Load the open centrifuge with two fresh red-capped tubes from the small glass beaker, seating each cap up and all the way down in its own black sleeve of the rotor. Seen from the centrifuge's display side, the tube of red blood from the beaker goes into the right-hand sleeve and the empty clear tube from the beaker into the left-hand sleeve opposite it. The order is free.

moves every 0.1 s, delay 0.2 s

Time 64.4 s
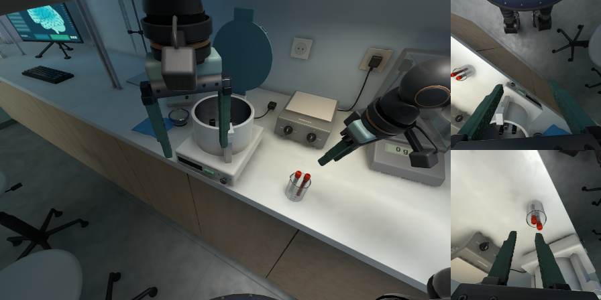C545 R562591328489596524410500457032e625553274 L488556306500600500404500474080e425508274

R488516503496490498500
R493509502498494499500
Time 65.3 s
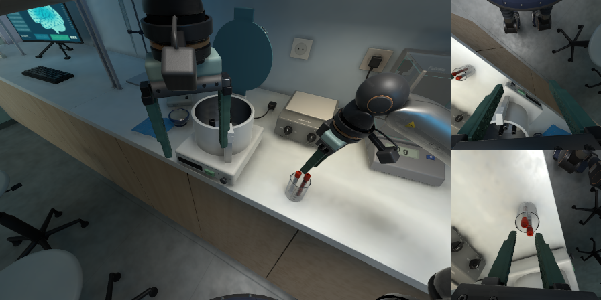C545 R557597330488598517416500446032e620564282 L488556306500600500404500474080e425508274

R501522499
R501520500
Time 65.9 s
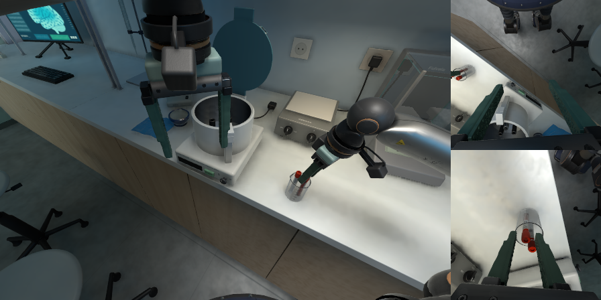C545 R558608330489598517416500446032e622563278 L488556306500600500404500474080e425508274

hold
R500500500500501499482
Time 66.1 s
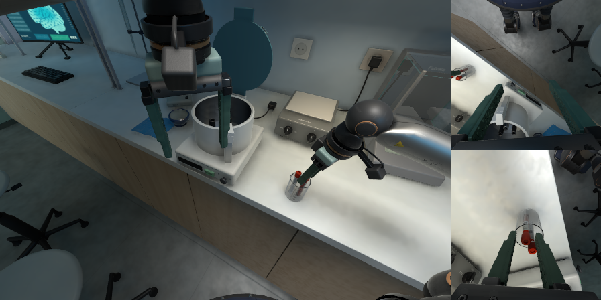C545 R558609330489598517416500446032e622563278 L488556306500600500404500474080e425508274

hold
R500500500500500500500
hold
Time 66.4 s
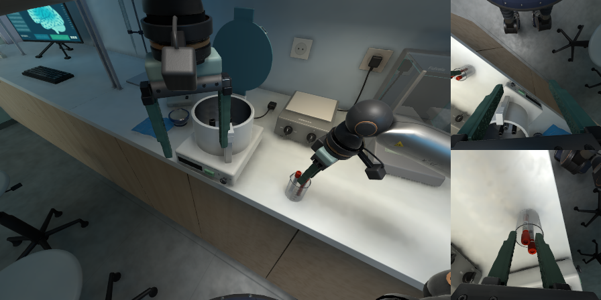C545 R558609330489598518415500447026e621564279 L488556306500600500404500474080e426508274

R500500500500500500496
hold
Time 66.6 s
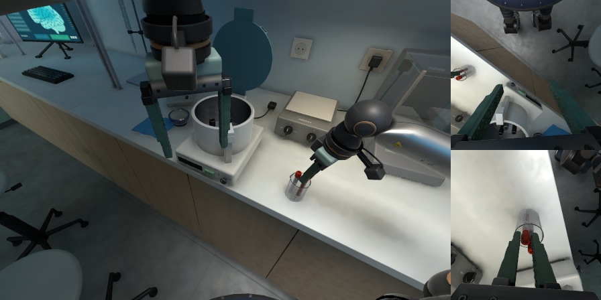C545 R558609330489598517416500446015e621564278 L488556306500600500404500474080e425508274

R500495500
R500487500
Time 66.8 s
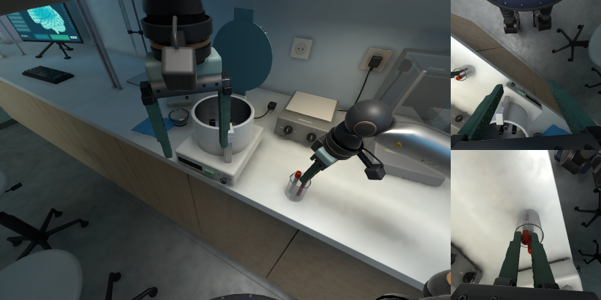C545 R558609330489598518416500446015e621564278 L488556306500600500404500474080e426508274

R500475500
R500461501
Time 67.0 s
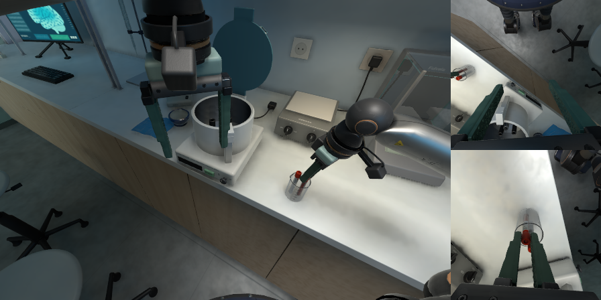C545 R558606330489598518416500447015e621564279 L488556306500600500404500474080e425508274

R500450501e491495518
R500447500e492487519
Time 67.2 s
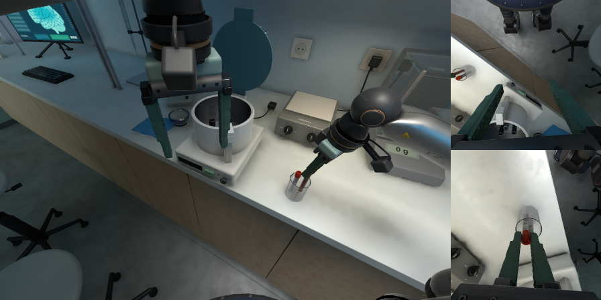C545 R558595330489598518416500447015e620564281 L488556306500600500404500474080e425508274

R499449501e490484521
R496455505e487485523
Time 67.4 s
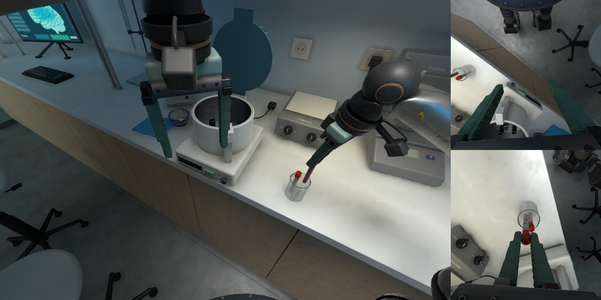C545 R558586330489598518415500447015e618561286 L488556306500600500404500474080e426508274

R492460508e486479522
R484463516501499499500e482472525
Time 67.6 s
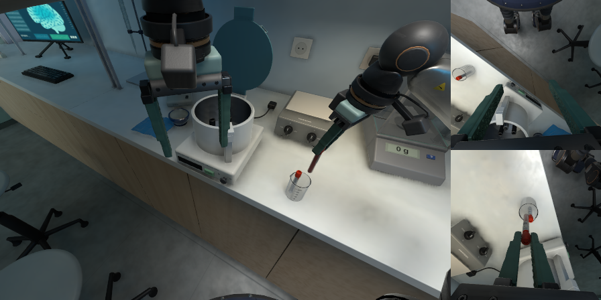C545 R557576331489598517415500447015e615557291 L488555306500600500404500474080e426508274

R475466524e475468527 Le499498500
R466473531e471468527
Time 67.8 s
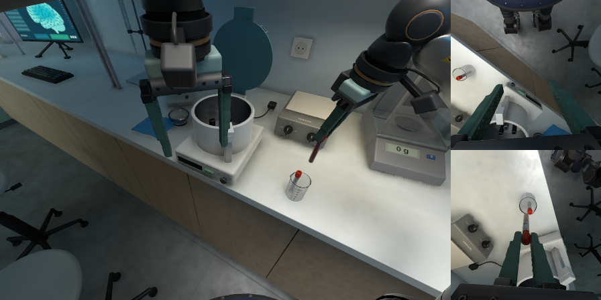C545 R553567335490598517416501446015e611552296 L489556306500600500403500474080e425508274

R462481535e467470525
R461487538e466471521
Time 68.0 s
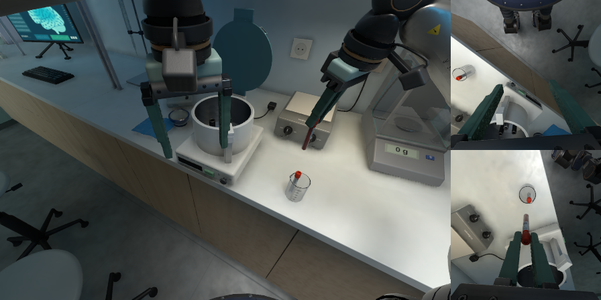C545 R545561342490598517416501446015e605545302 L488556306500600500404500474080e426508274

R460493538e466473517
R460496539e461478517
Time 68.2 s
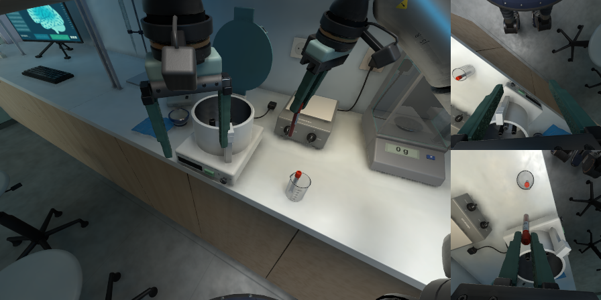C545 R539559348490598517416501446015e597538307 L488556306500600500404500474080e426508274

R459499540e457486517
R458501540501500501500
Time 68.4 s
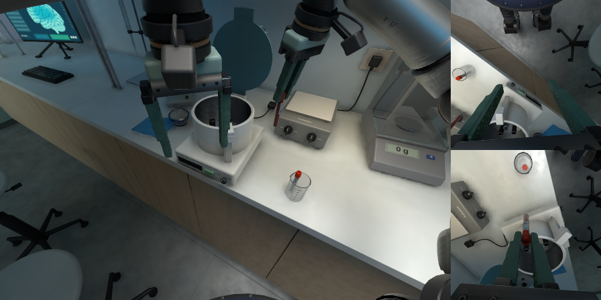C545 R530558356490598517416501446015e588533311 L488555306500600500404500474080e426508274

R459503539
R463513535
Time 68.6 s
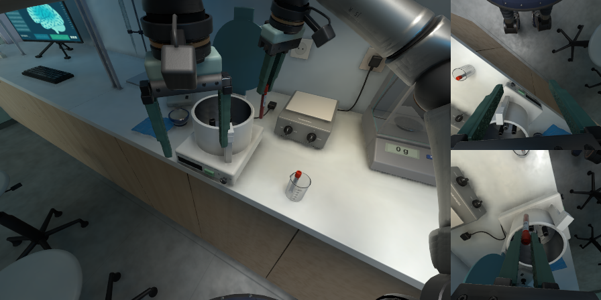C545 R522558365490598517416500446015e578530314 L488556306500600500404500474080e426508274

R471526527
R482531518
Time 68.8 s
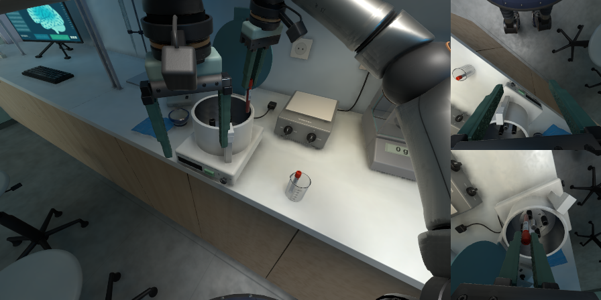C545 R514560372490598517416500446015e567530317 L489556306500600500404500474080e426508274

R492527508
R497517502
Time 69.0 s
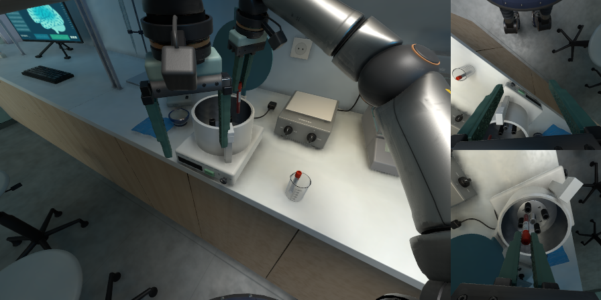C545 R509566376490598517416501446015e562532318 L489556306500600500404500474080e426508274

hold
hold
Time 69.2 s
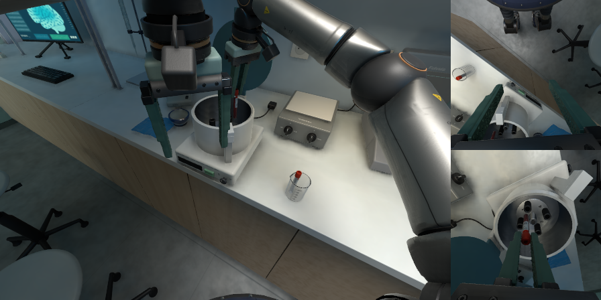C545 R509570377489598518416501446015e562535318 L488556306500600500404500474080e426508274

R500500500
hold
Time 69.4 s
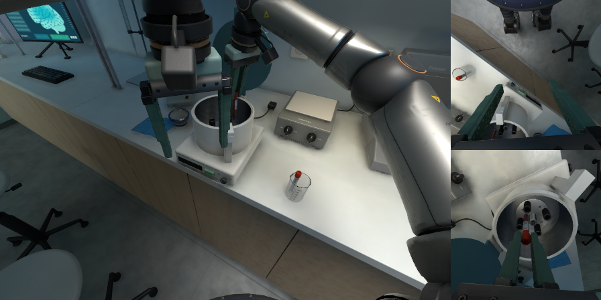C545 R509570377489598518416501446015e563535319 L488556306500600500404500474080e426508274

R501504499
R501509497
R501512496
